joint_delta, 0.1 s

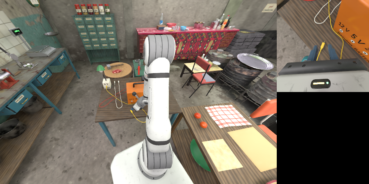R joints 22 28 142 109 30 17, 458 -52 82, 46 32 -83, 55 -83 -1, 34. Torso joints 523. Base. Camera -2 115 757, 64 -30 -71, -42 -91 0

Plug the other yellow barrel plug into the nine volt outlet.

R521506511498507460500 B500500500
